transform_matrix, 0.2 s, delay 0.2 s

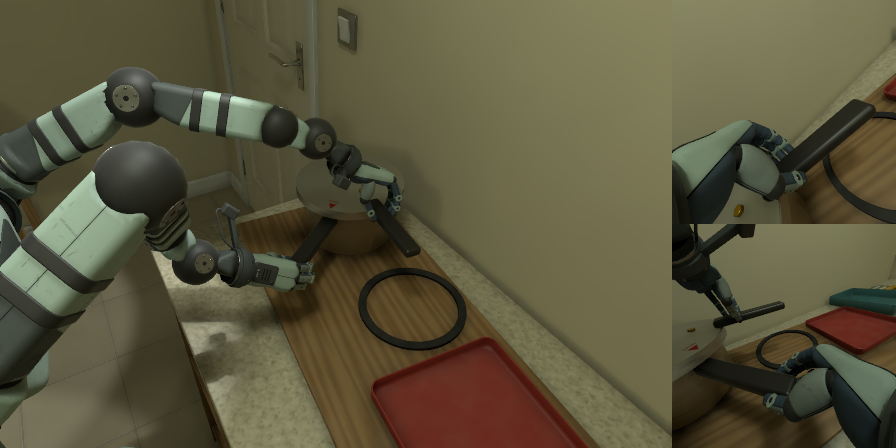R 531 10 115, 59 58 -57, 65 -75 -9, 26, tips 13 21 104, 17 60 105, 3 61 105, -10 53 102. L 716 20 166, 10 -21 -97, -99 2 -11, 26, tips 14 -18 104, 19 -57 106, 4 -57 105, -11 -58 102. Base. Camera 323 -600 712, 33 71 -62, 90 -43 0
right matrix: 0.482 0.650 0.587 0.531 0.315 -0.754 0.576 0.010 0.817 -0.093 -0.568 0.115; gripper: 0.026; thumb: 0.013 0.021 0.104; index: 0.017 0.060 0.105; middle: 0.003 0.061 0.105; ring: -0.010 0.053 0.102
left matrix: -0.045 -0.994 0.099 0.716 -0.977 0.023 -0.212 0.020 0.208 -0.107 -0.972 0.166; gripper: 0.026; thumb: 0.014 -0.018 0.104; index: 0.019 -0.057 0.106; middle: 0.004 -0.057 0.105; ring: -0.011 -0.058 0.102
base: 0.000 0.000 0.000

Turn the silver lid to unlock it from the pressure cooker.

right matrix: 0.486 0.650 0.585 0.529 0.315 -0.754 0.576 0.010 0.815 -0.095 -0.571 0.115; gripper: 0.012; thumb: 0.014 0.029 0.102; index: 0.017 0.054 0.104; middle: 0.003 0.057 0.104
left matrix: -0.016 -0.993 0.113 0.720 -0.978 -0.008 -0.209 0.019 0.208 -0.114 -0.971 0.167; gripper: 0.012; thumb: 0.014 -0.027 0.102; index: 0.018 -0.052 0.105; middle: 0.004 -0.054 0.104; ring: -0.011 -0.057 0.102
